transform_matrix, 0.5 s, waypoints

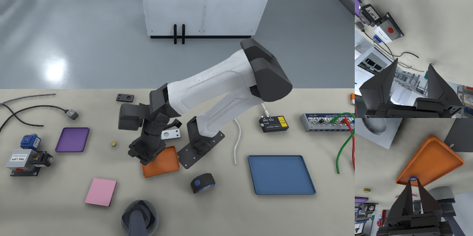R 131 -135 24, -13 46 -88, -96 -27 0, 17. L 328 345 122, 56 -24 -79, -7 94 -34, 75. Camera -107 -46 632, 42 -36 -84, -65 -76 0
right matrix: 0.238 -0.962 -0.132 0.131 -0.844 -0.272 0.463 -0.135 -0.481 0.001 -0.877 0.024; gripper: 0.017
left matrix: -0.825 -0.071 0.560 0.328 -0.247 0.938 -0.244 0.345 -0.508 -0.340 -0.791 0.122; gripper: 0.075

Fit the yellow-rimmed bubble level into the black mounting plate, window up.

right matrix: 0.235 -0.963 -0.134 0.131 -0.846 -0.270 0.460 -0.136 -0.479 0.006 -0.878 0.023; gripper: 0.034
